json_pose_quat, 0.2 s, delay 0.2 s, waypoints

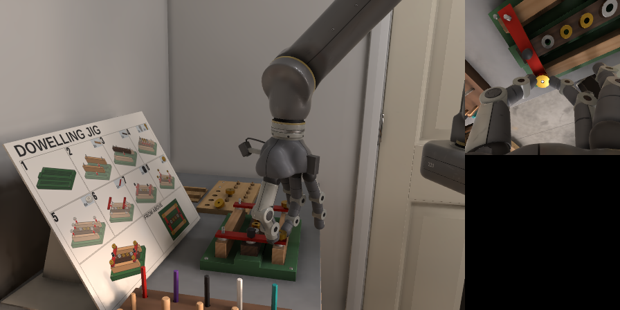R 515 20 943, 3 -1 -100, -81 -59 -1, 19, tips 0 -22 175, 30 95 176, 0 20 178, -30 94 176. Base. Camera 743 673 1243, -20 -95 -23, -98 20 2
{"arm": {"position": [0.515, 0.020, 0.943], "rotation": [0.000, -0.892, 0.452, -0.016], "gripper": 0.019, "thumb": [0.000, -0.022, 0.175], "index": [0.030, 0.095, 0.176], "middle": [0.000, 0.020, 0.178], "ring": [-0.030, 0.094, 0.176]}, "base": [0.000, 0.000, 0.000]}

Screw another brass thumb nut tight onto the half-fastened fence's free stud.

{"arm": {"position": [0.514, 0.019, 0.943], "rotation": [-0.001, -0.892, 0.452, -0.019], "gripper": 0.025, "thumb": [0.000, -0.026, 0.176], "middle": [0.000, 0.024, 0.178], "ring": [-0.030, 0.095, 0.176]}}
